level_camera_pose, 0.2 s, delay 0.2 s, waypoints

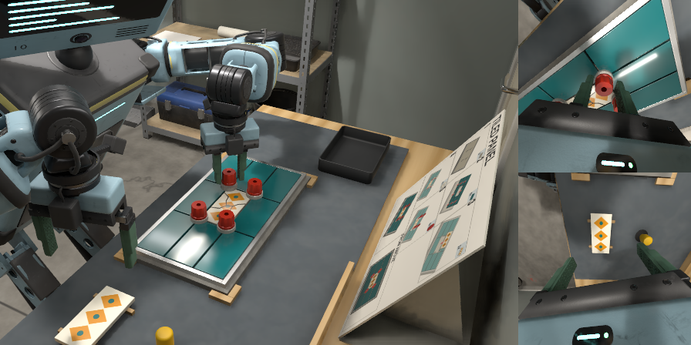R -221 499 534, 1 100 0, 98 -1 -18, 110. L -40 601 889, 0 100 0, 95 0 31, 39. Base. Camera 666, 2 55 83, 100 -4 0
R445625383501600500598499482110 L490650472500600500595500531039 B500500500

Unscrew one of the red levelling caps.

R445625383501600500599499483110 L490650472500600500599500489000
